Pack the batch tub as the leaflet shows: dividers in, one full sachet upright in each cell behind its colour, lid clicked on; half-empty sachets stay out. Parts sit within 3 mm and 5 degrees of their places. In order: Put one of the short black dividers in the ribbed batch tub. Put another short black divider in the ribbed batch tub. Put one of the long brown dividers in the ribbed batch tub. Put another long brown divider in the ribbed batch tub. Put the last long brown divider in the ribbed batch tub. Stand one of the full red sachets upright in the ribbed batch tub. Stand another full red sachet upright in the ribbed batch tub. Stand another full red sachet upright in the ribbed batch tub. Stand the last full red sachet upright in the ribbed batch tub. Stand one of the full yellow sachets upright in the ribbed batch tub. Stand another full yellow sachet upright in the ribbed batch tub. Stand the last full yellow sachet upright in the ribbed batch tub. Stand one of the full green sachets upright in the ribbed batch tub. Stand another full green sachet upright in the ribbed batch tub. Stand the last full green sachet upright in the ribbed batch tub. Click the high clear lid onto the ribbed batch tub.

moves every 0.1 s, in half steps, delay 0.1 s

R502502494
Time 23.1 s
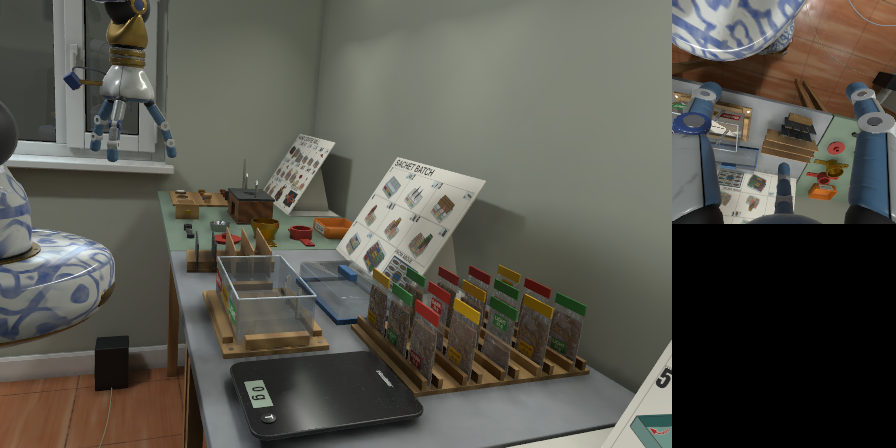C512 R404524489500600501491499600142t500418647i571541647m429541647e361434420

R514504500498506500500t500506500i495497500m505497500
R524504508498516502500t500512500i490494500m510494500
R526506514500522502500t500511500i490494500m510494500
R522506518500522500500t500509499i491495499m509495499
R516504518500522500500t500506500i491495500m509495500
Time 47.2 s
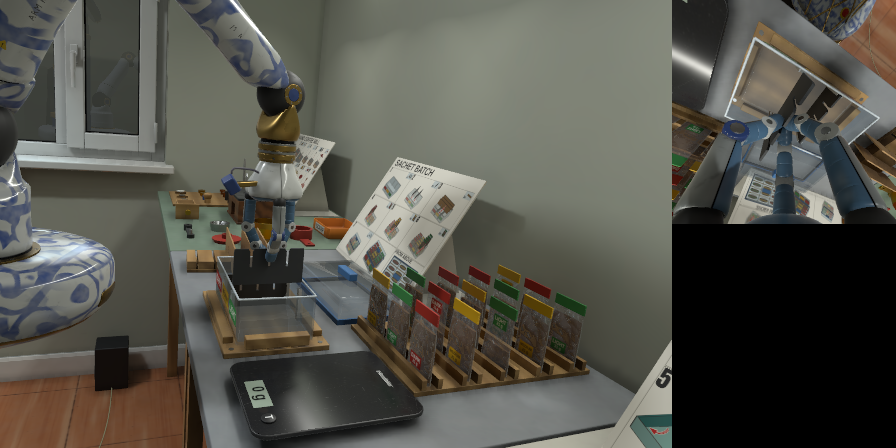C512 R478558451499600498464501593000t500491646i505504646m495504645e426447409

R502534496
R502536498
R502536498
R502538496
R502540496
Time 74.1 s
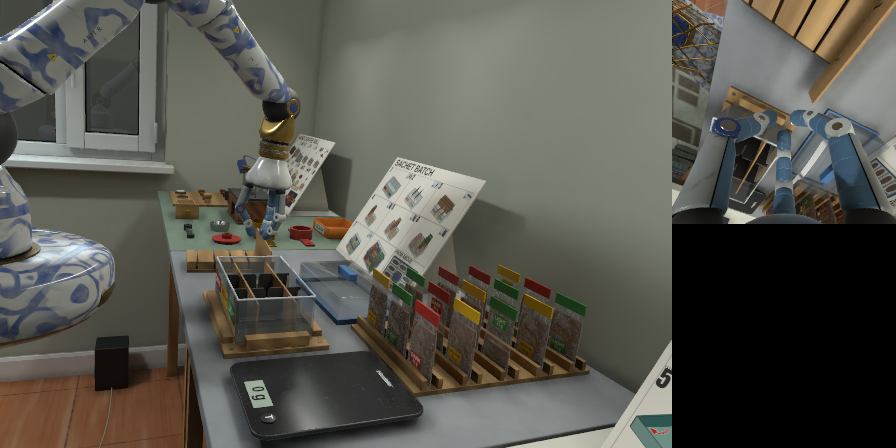C512 R467561507492600497595509530019t500482647i515509647m485509647e428456452

R497508604504502490500
R499512600504502490500
R499520582504502494500
R499534550504500496500
R502532522504500496500
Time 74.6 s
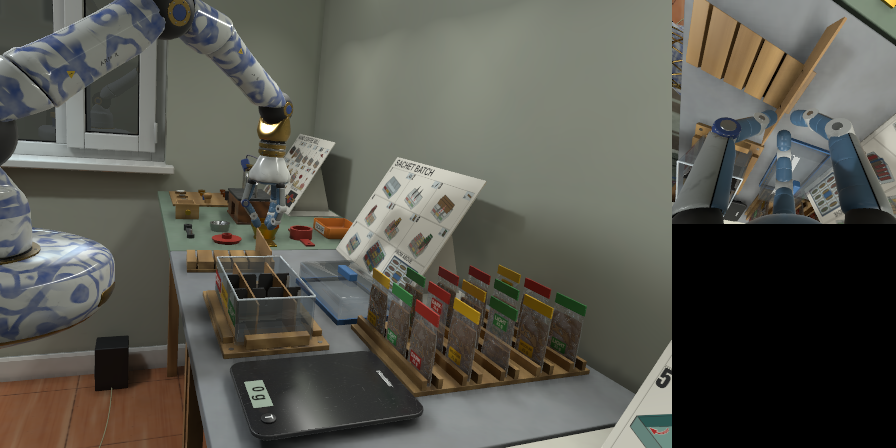C512 R466564533498600499596502529019t500482647i515509647m485509647e428467467

R502516504
hold
hold
R504502496
R504512496
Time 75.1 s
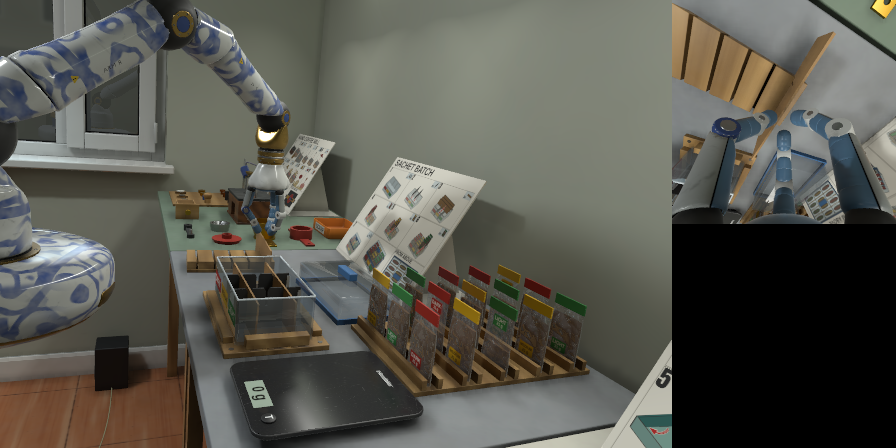C512 R466567535500600500596500529019t500482647i515509647m485509647e428468468

R502526496
R502534496
R502536496
R502528496
hold
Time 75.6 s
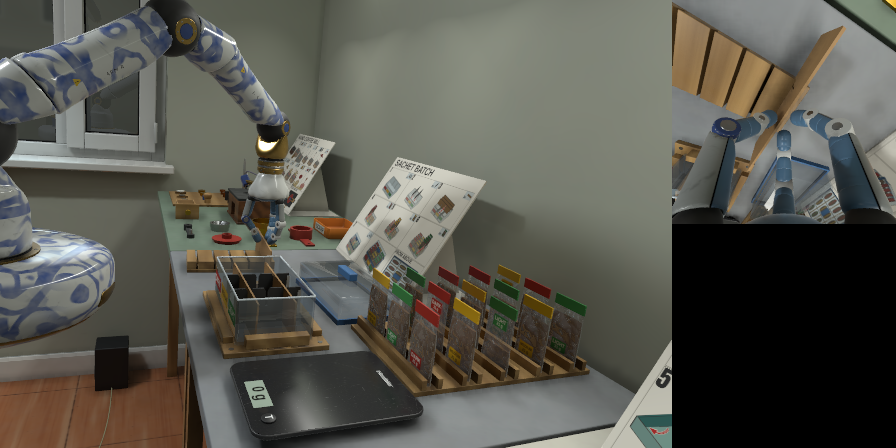C512 R466574535500600500596500529019t500482647i515509647m485509647e429471469

hold
hold
Rt500506500i496498500m505497500
hold
Rt500506500i495497500m505497500
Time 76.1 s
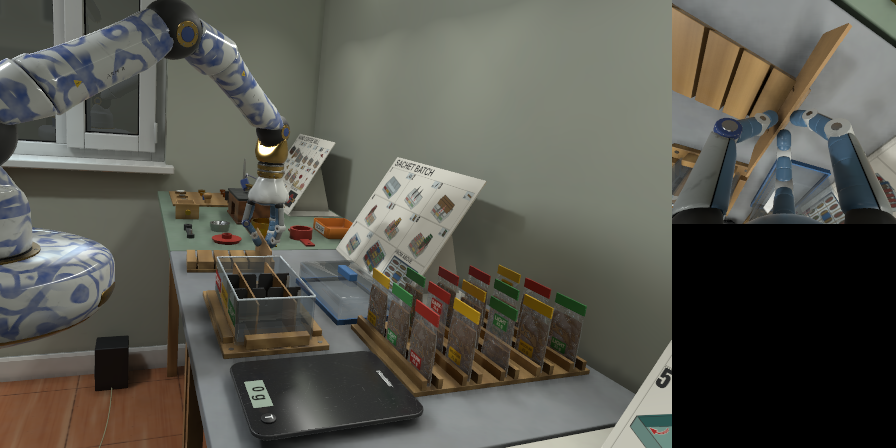C512 R466575535500600500596500529012t500486647i513507647m488507647e430471469

Rt500506500i495497500m505497500
Rt500506500i495497500m505497500
Rt500501499i497498499m506497499
Rt500506497i494496497m506496496
Rt500515491i484490489m516490488
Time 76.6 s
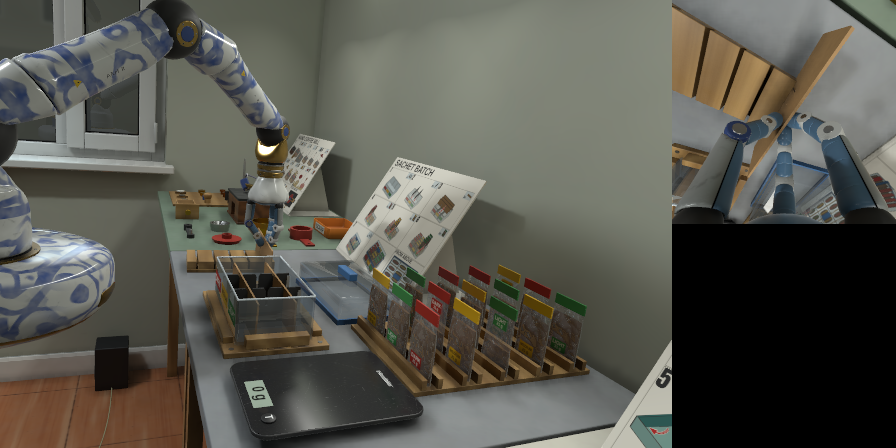C512 R466575535500600500596500529003t500489648i508505647m493505647e430471469

Rt500524486i476485481m523485481
Rt500525484i474484478m525483478
Ri474484478m525484478
hold
R502502496
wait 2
R502480496
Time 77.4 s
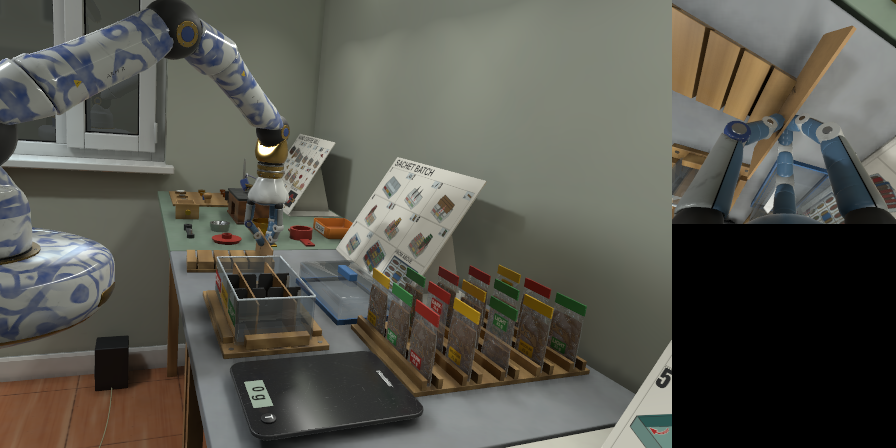C512 R466575535500600500596500529000t500492646i506505646m495505646e430471469

R502454496
R502432496
R502420494
R502418480
R505428460
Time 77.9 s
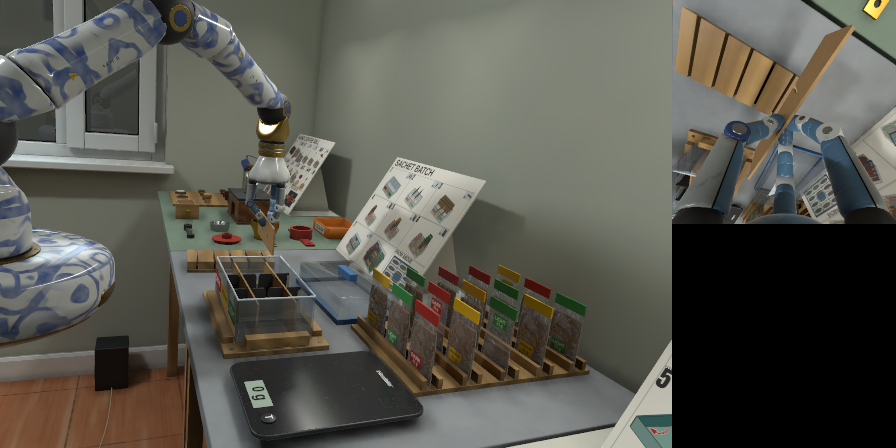C512 R466558534500600501596500529000t500492646i506505646m495505645e425462464

R509458432
R513488408500498502500e500478466
R515502396498496502500e502478462
R517506394e498480466
R515506396500498500500
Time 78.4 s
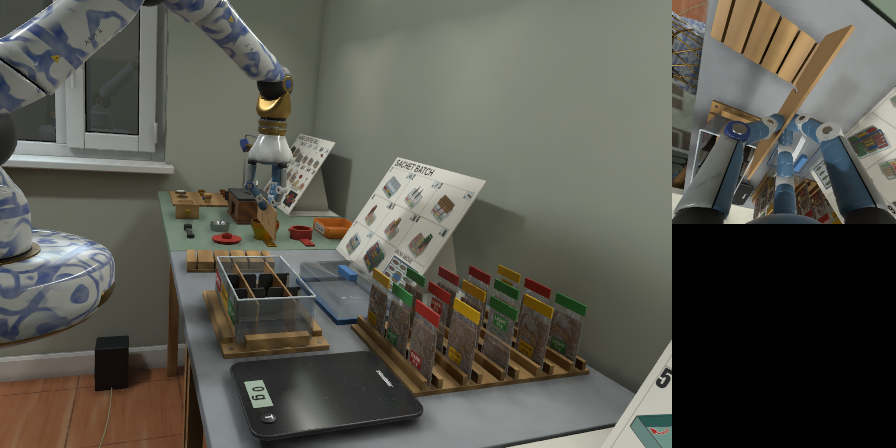C512 R469550513500600501595500530000t500492646i506505646m495505645e423451448

R515508394500496500500
R515508394
R515508396498498502500
R515506396498498502500
R513506394498496502500
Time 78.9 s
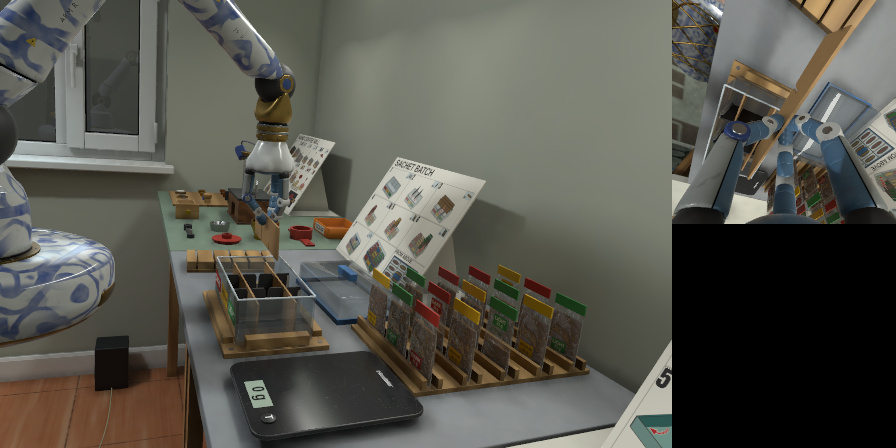C512 R472552485500600501594500533000t500492646i506505646m495505645e419444435

R515506398
R515508404500498500500
R511506422
R509504444
R506504470
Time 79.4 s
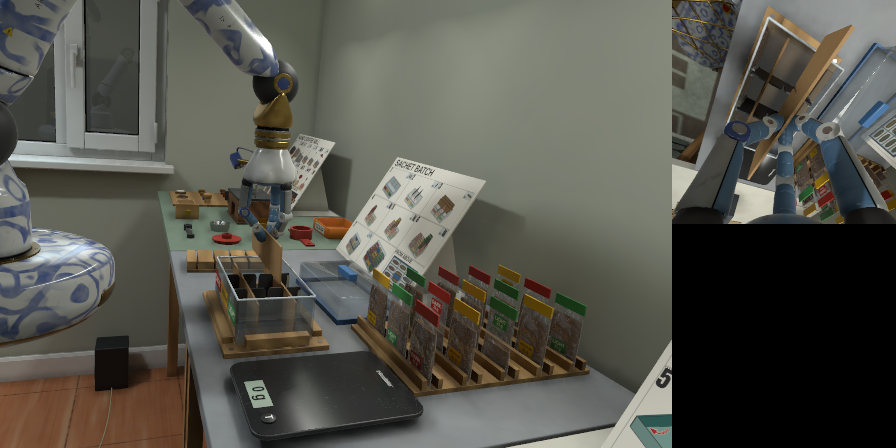C512 R475552460500600501594499535000t500492646i506505646m495505645e417441426

hold
hold
hold
R500512496500498502500
R498522494502498504500
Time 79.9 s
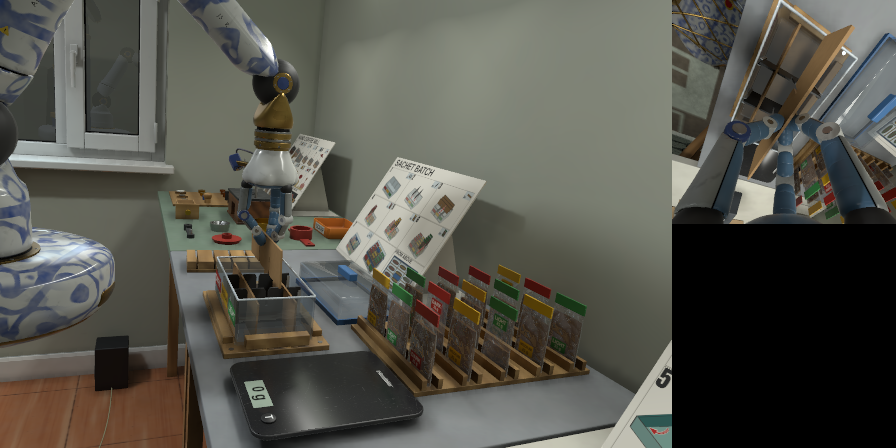C512 R475553458500600501594500535000t500492646i506505646m495505645e417442426

R500528494
R502532496
R502534496
R502536496
R502538496
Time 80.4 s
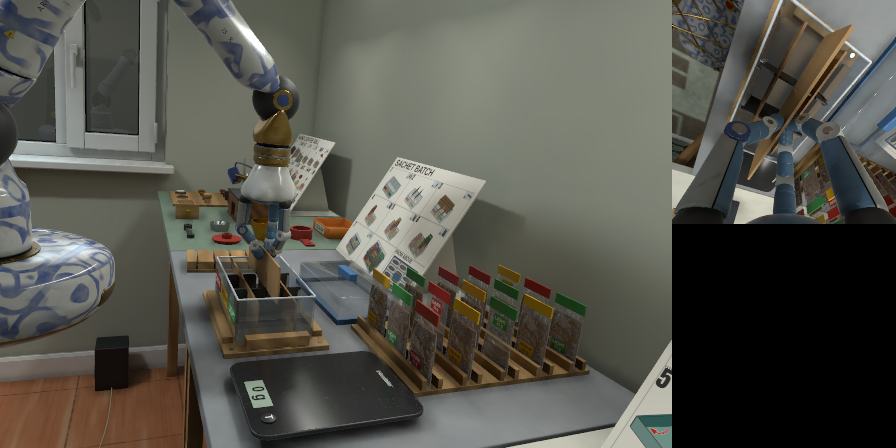C512 R475561458498600501593501536000t500492646i506505646m495505645e422444426

R502538496
R502540496498500504500
R504540496498500506500
R504536498
R502528496500500502500
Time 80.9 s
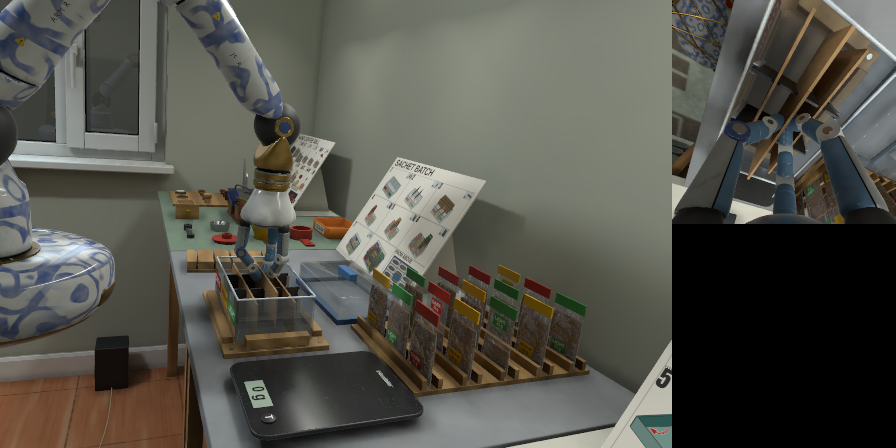C512 R475571458496600500593504536000t500492646i506505646m495505645e429449428

R502516496
hold
hold
Rt500518489i480487485m519487485
Rt500506497i493495496m507495496
Rt500499500i501500500m499500500
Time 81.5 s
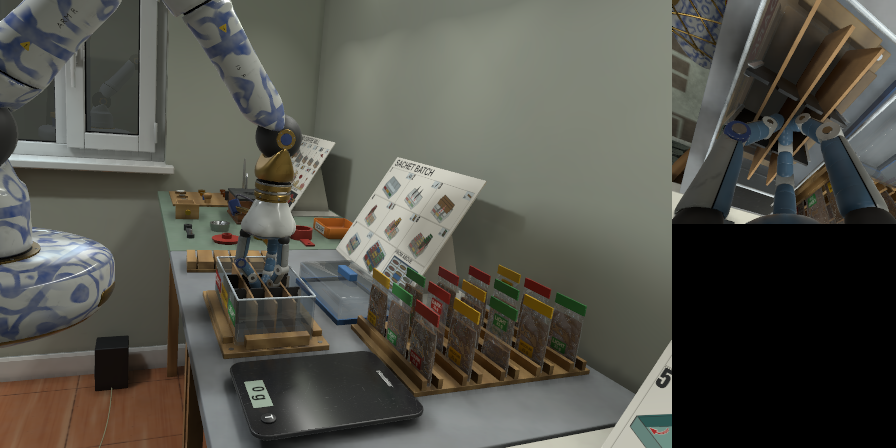C512 R475573458495600500593504536000t500491647i506505646m495505646e430450428

Rt500499500i501501500m499501500
Rt500499499i501501499m499501499
Rt500499499i501501499m498501499
Rt500496500i503501500m496501500
Rt500495500i504501501m495501501
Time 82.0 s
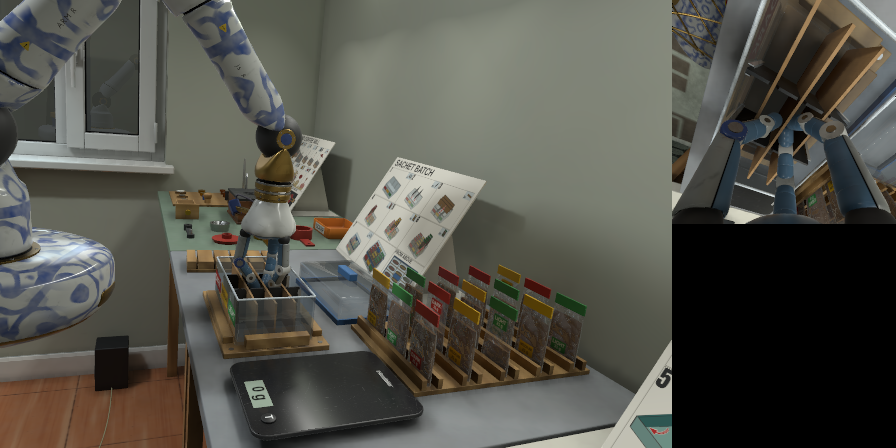C512 R475573458495600500593504536006t500488647i509507646m492507645e430450428

Rt500497500
Ri503500501m496500501
Rm496500501
Rm495500501
Rm495500501
Rm494500502
hold
R502500496m494501502
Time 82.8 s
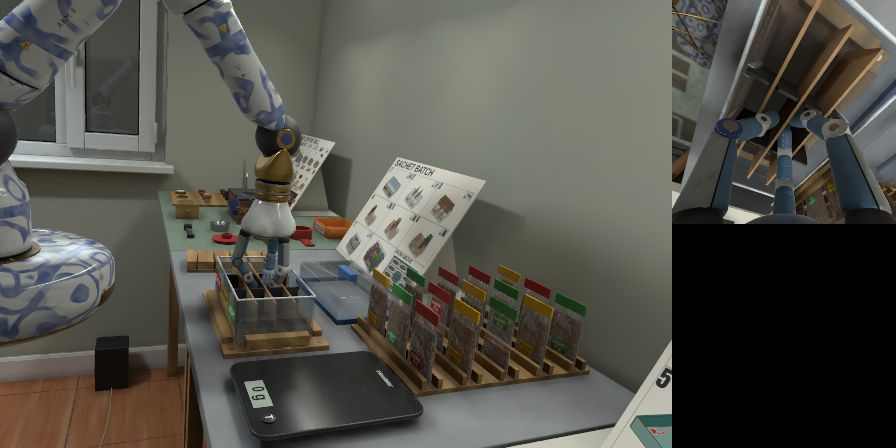C512 R474573458495600500593504536012t500485647i513507647m489507646e430450428

R502486496m494501502
R502468496t500498500i503501500m492502501
R502452496t500496500i504502500m495502500
R502440498m499502499
R502432498m501501499
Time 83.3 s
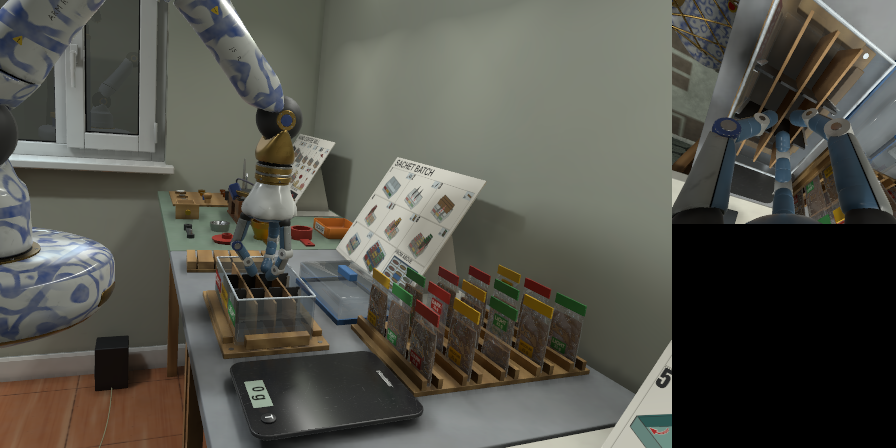C512 R474562458496600500593504535022t500482647i516509647m482509647e423445426

R502434498
R504448496m501500500
R504464496
R504482498
R502496498
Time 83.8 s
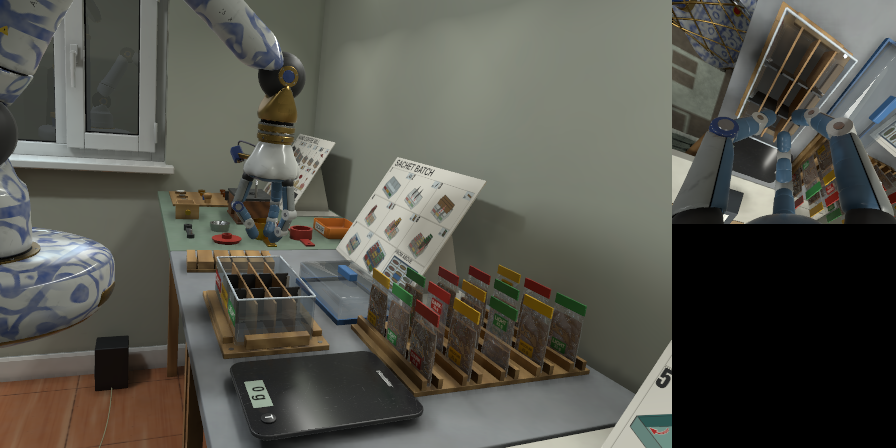C512 R475549458496600500593504535022t500481647i517509647m483510647e416441425

hold
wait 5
R504504496
hold
R502504498
hold
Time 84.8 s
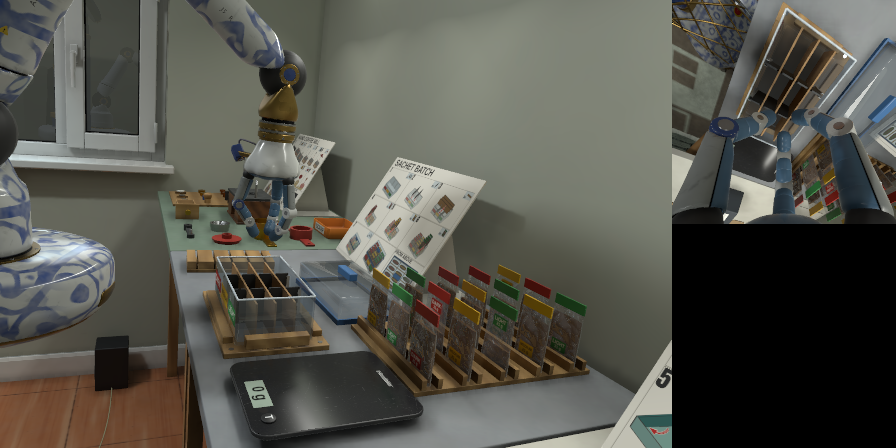C512 R475549458495600500593504535022t500481647i517509647m483510647e417441425

B502498500
B508495500
B517489501
B525483501
B531479500
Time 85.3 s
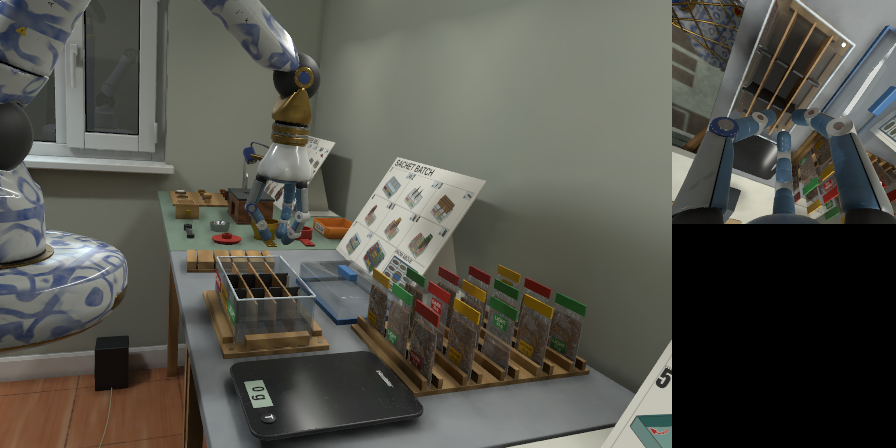C512 R484550454494600500593505536022t500481647i517509647m483510647e423441421

B534478498
B537476498
B540475498
B540475499
B537474497
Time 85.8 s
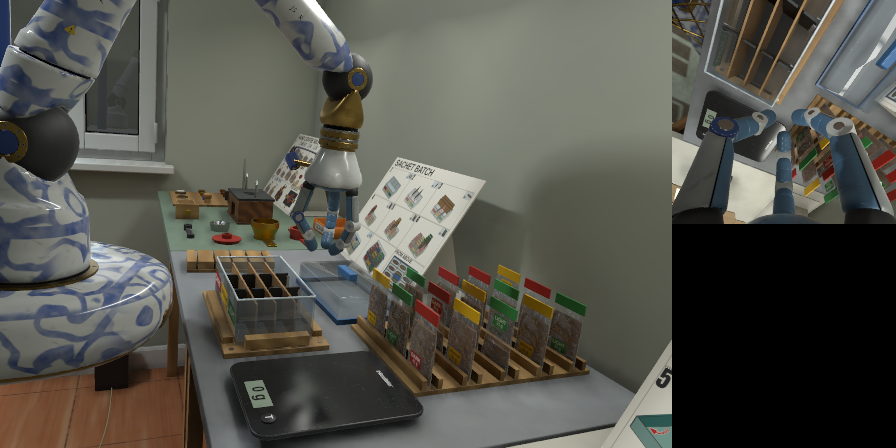C512 R504548441495600501593504536022t500481647i517509647m483510647e444440410

B532477499
R494496490 B525484502
B517488501
B510494500
hold
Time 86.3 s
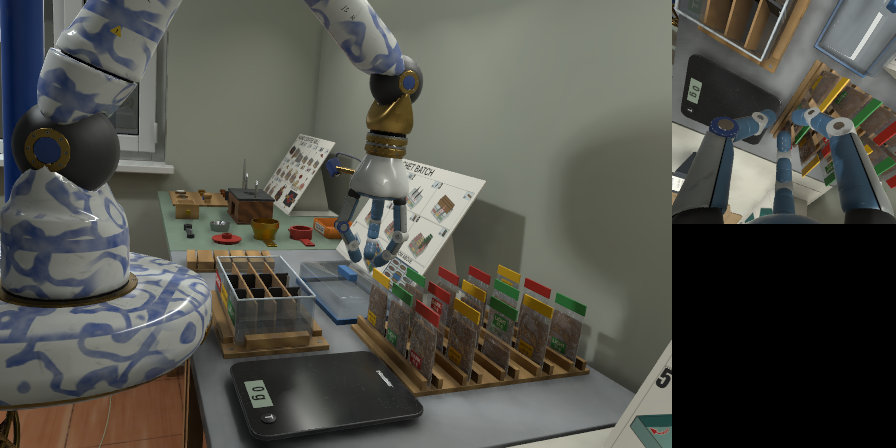C512 R518550435495600500593505536022t500481647i517509647m483510647e456440402

hold
hold
hold
hold
hold
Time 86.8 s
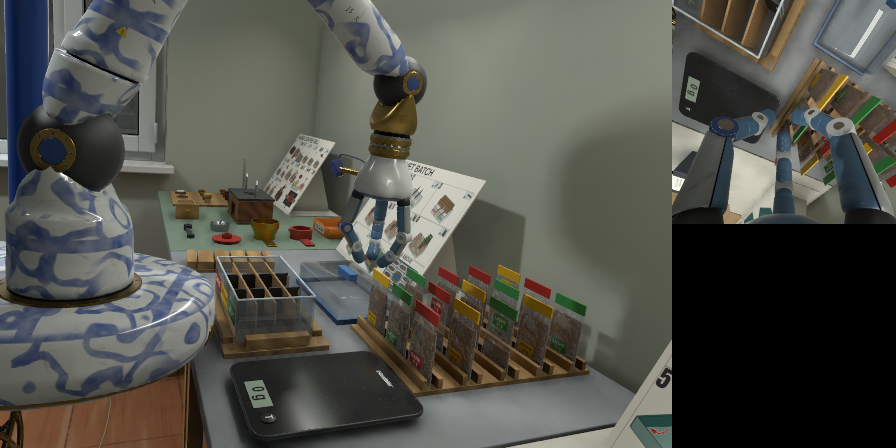C512 R518549435495600500593505535022t500481647i517509647m483510647e456440403

R518502504502500496500
R542504511502500494500
R564506517502500492500
R582508521504500488500
R590510525506500486500
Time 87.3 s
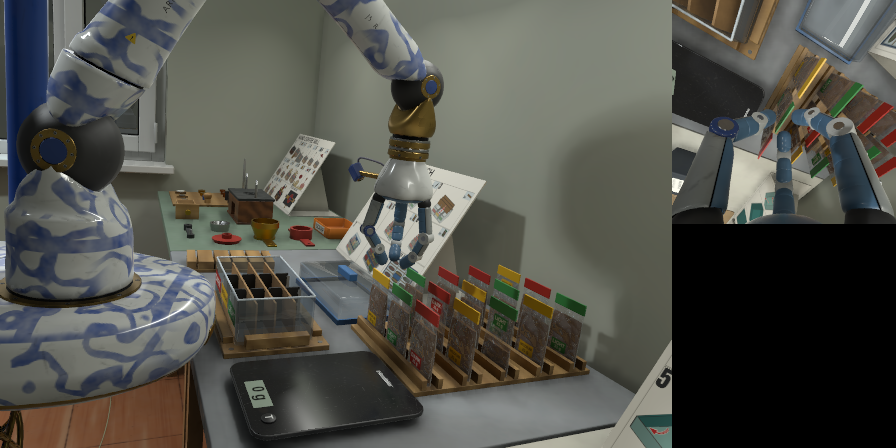C512 R532550440501600502593499536022t500481647i517509647m483510647e465444404

R594508525504500486500
R594508525504500486500
R594510527506500484500
R594508527506500484500
R594508525506500484500
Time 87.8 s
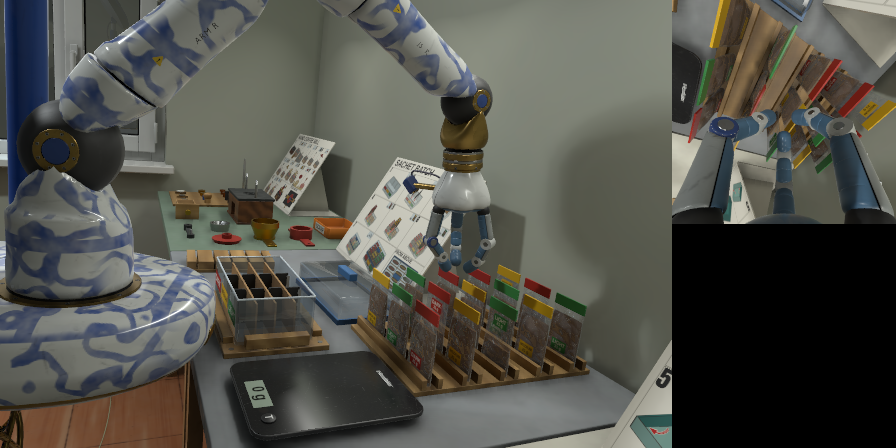C512 R559553448512599506593486535022t500481647i517509647m483510647e479457408

R594510525506500484500
R594510525504500484500
R590508525504500486500
R582508523504500486500
R564508517504500488500
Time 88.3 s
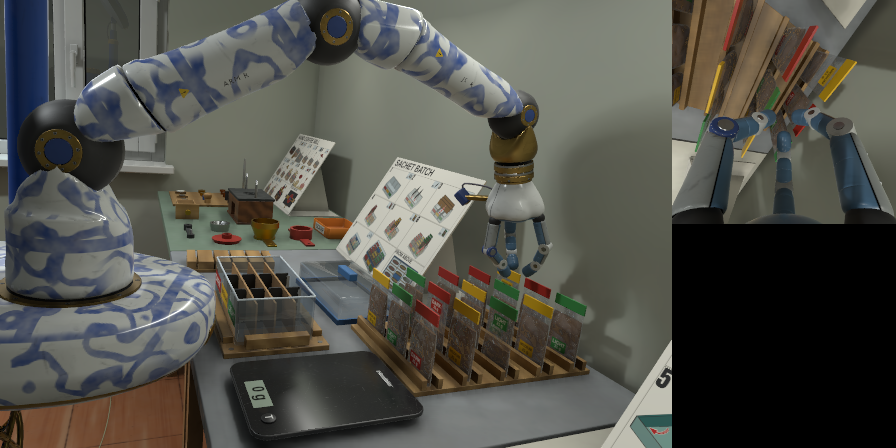C512 R585555456523597509590475535022t500481647i517509647m483510647e493476415

R542506511504500490500
R518502502
hold
hold
R490502494
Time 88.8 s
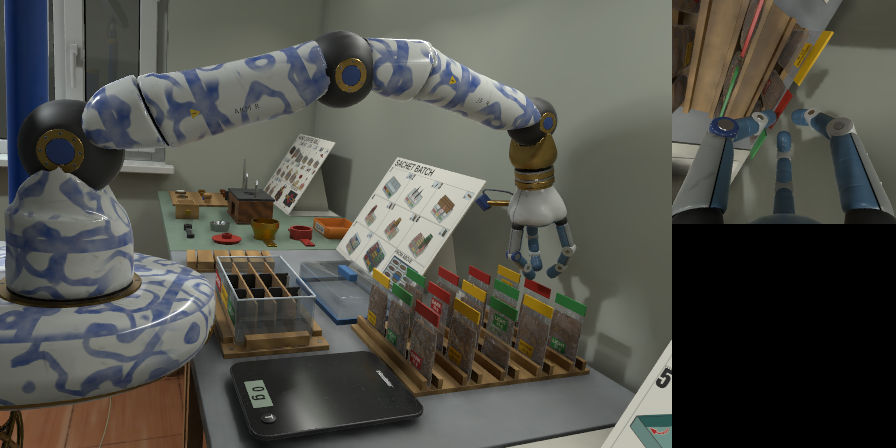C512 R592555458527596510589471534022t500481647i517509647m483510647e496484417

hold
hold
R488500494
R486498496
hold
hold
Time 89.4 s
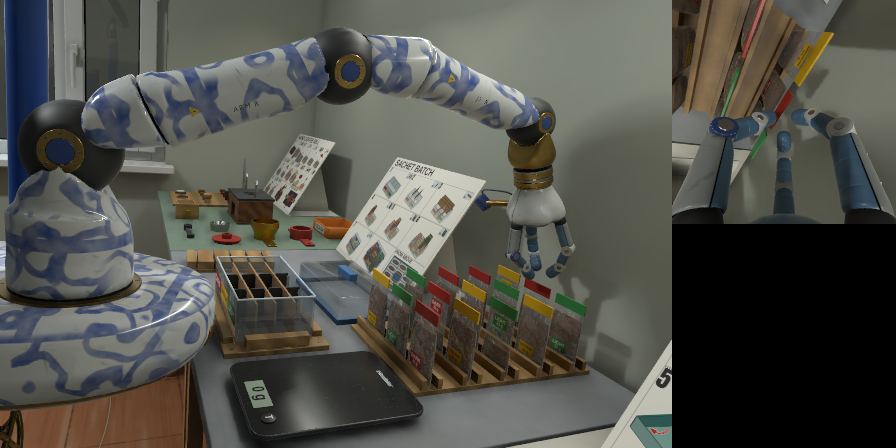C512 R591555458527596511589471534022t500481647i517509647m483510647e496483417

hold
R494520492
R498536492502500498500
R498540492
R492536494
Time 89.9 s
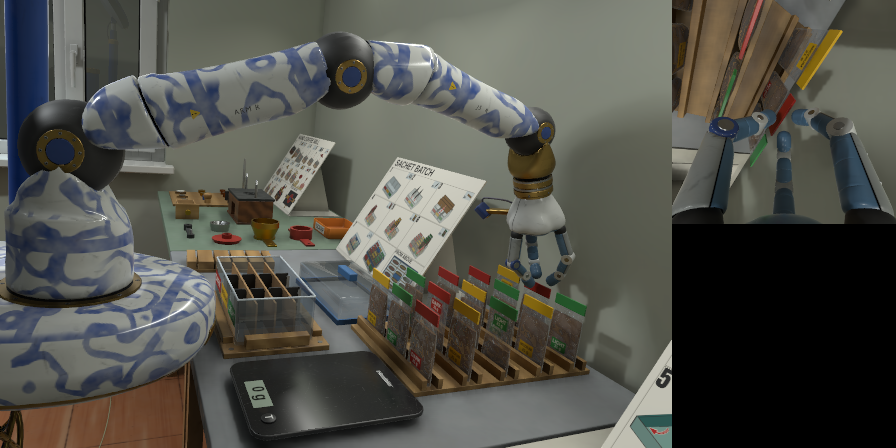C512 R592561457528595511589470534022t500481647i517509647m483510647e497486417

R490524496
R492508496
hold
Rt500503500i497499500m503498500
Rt500505500i495497500m505497500
Rt500505500
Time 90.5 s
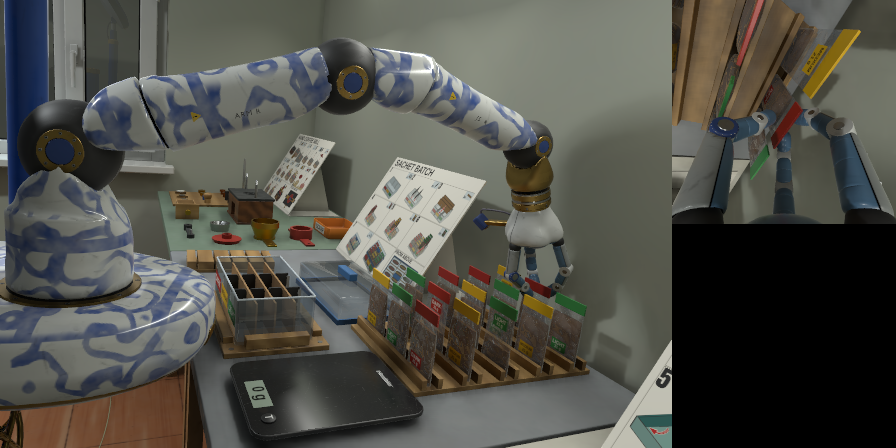C512 R592564458528595511589470534019t500482647i515509647m484509647e497486417

Rt500505500i495497500m505497500
Rt500502499i496498498m504498498
Rt500502500i498499500m502499500
Rt500502499i497498498m503498498
Rm502499499
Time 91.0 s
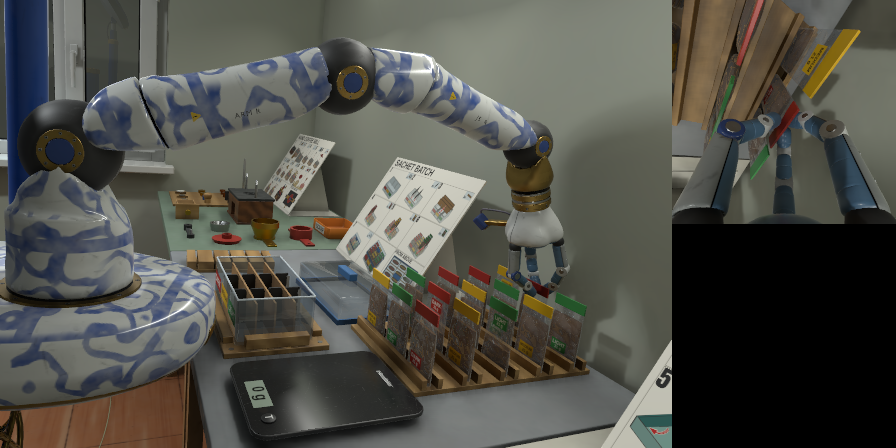C512 R592564458528595511589470534007t500488646i510506646m490506646e497486417

hold
hold
hold
R490494494
R488486494
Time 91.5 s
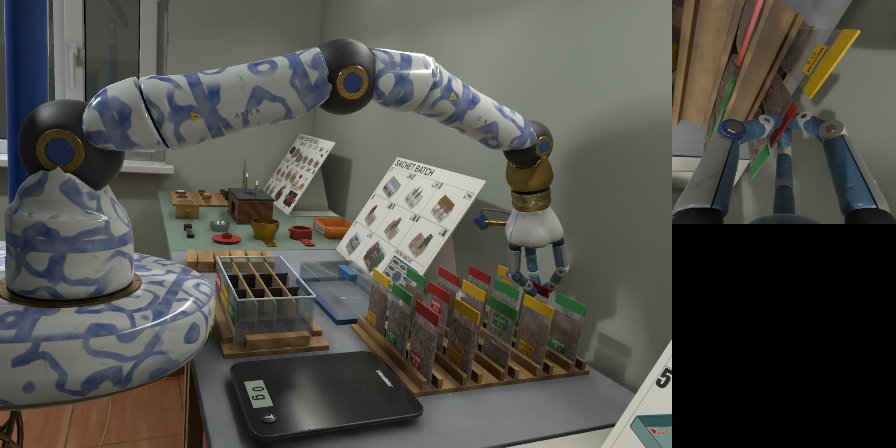C512 R592564458528595511589470534005t500489646i509505645m492505645e497486417

R486472492
R482456490
R480438490
R478426490
R474422490
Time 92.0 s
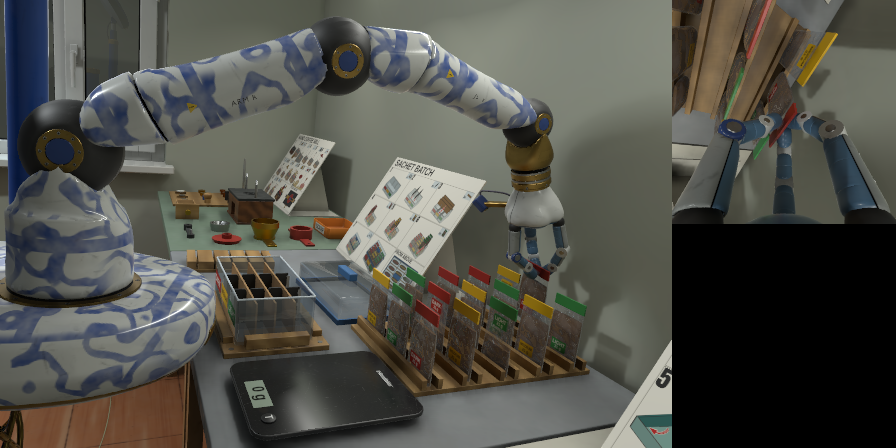C512 R590551457528595511589470534004t500489646i509505645m492505645e493477415

R470424490
R466434494
R460448497498500502500
R450466501498500504500
R440480505
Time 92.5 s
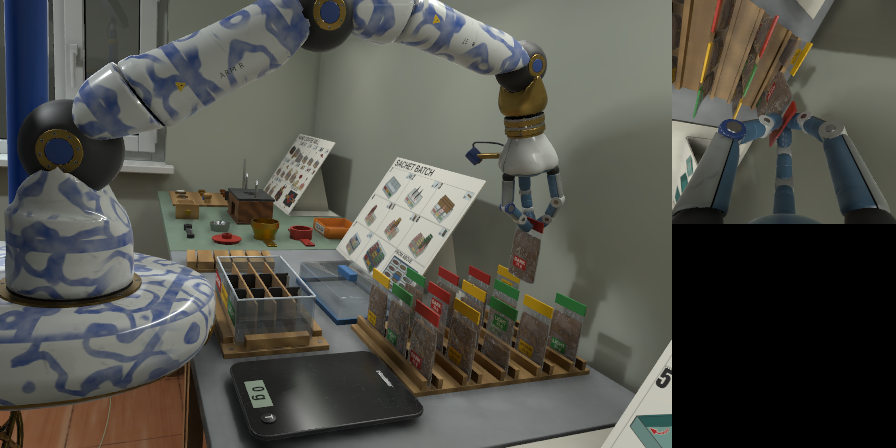C512 R582533456528595510589470534004t500489646i509505645m492505645e485464414

R430490509500498506500
R420498515498498508500
R408500517498500508500
R400500519498500510500
R396500519496500510500
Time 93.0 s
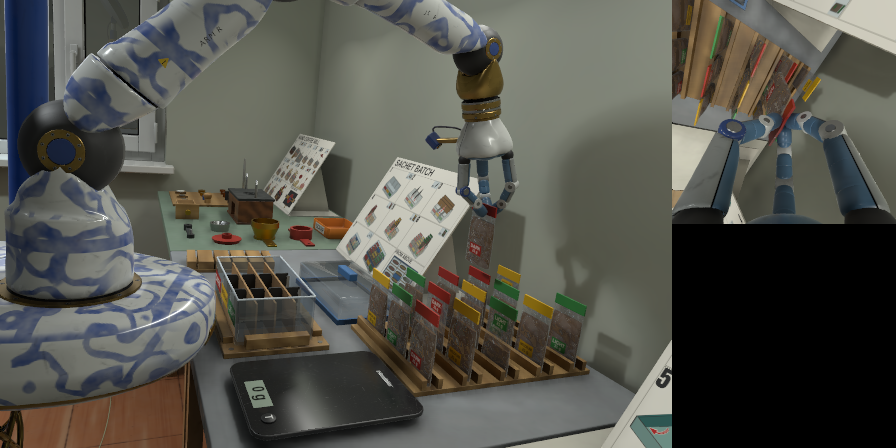C512 R561531461523597509590475535004t500488646i508505645m492505645e471450413

R394502519496500510500
R392500521498500510500
R392500521498500510500
R392500521496500510500
R392500521496500512500
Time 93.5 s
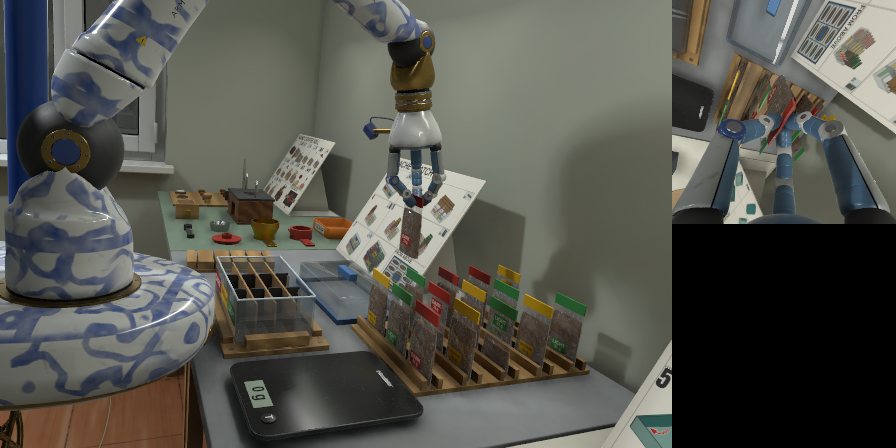C512 R532532467516599506592483535004t500488646i508505645m492505645e455441413

R392500519496500512500
R392500519498500510500
R394500521498498510500
R398500519496498510500
R404500517496500510500
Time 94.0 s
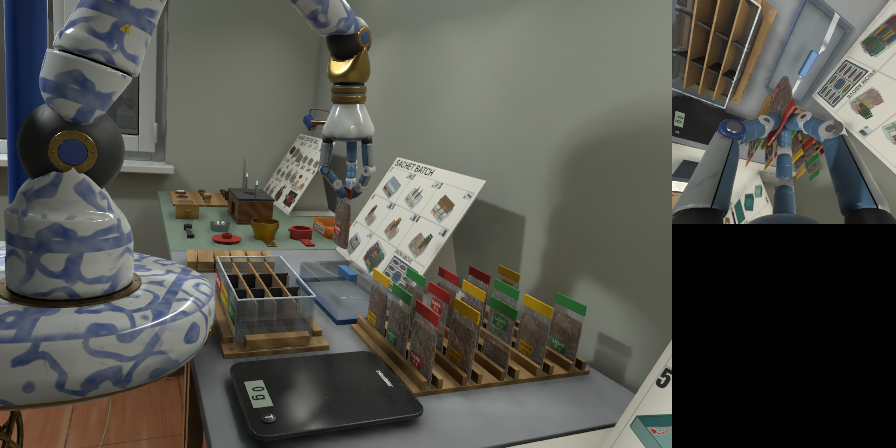C512 R503532474508600503593491536004t500489646i508505645m492505645e441436412

R410500517498500510500
R424500513498500508500
R440500511498500506500
R454498507
R466498502500500504500
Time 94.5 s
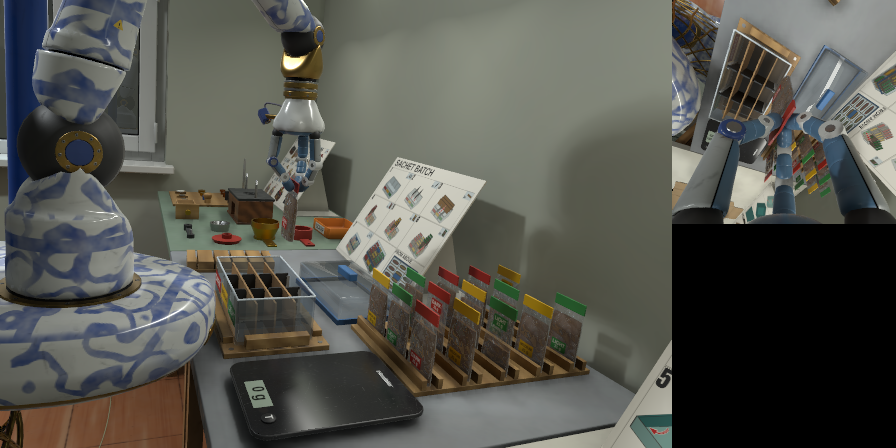C512 R483532478503600500593498535004t500488646i508505645m492505645e435434411

R480500500
R488500498
hold
R496500496
hold
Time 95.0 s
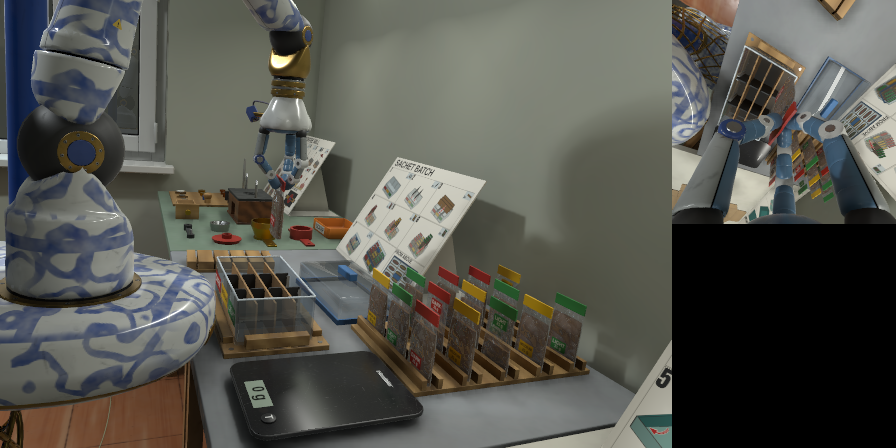C512 R479531479501600500594499535004t500489646i508505645m492505645e434434411

hold
hold
hold
hold
hold
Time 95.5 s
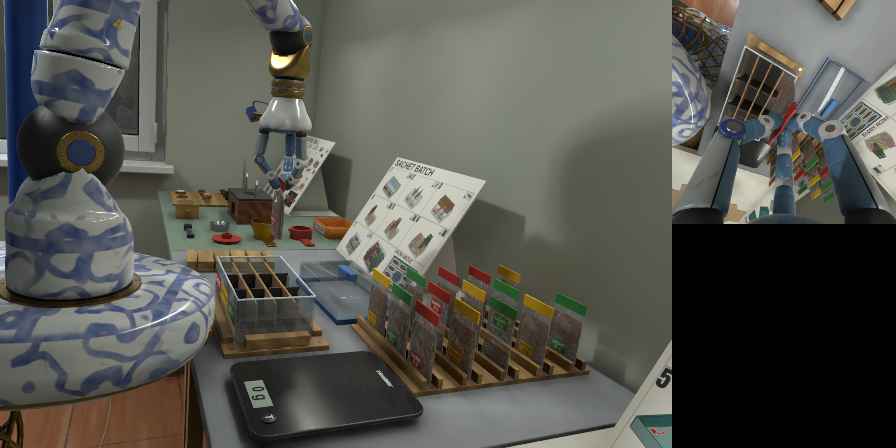C512 R479532479501600500594499535004t500489646i508505645m492505645e434434411

R498500494
hold
hold
hold
hold
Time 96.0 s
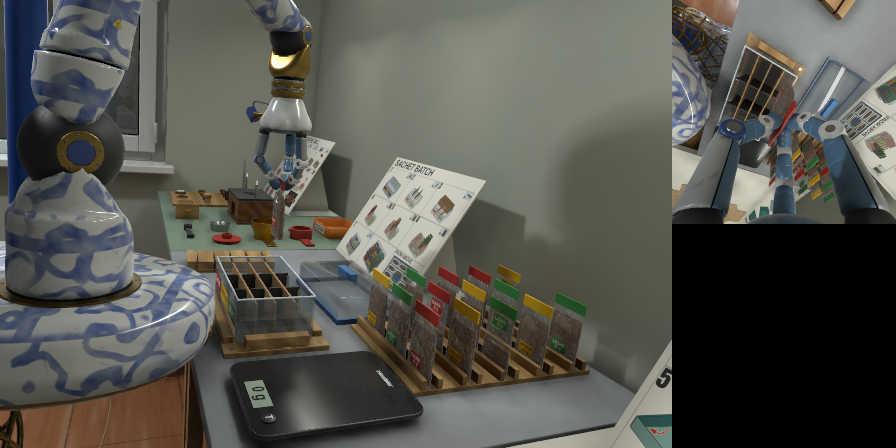C512 R479532479501600500594499535004t500488646i508505645m492505645e434434411

R498508496500498500500
R500518496
R500530496500498500500
R500538496
R500542496502498500500
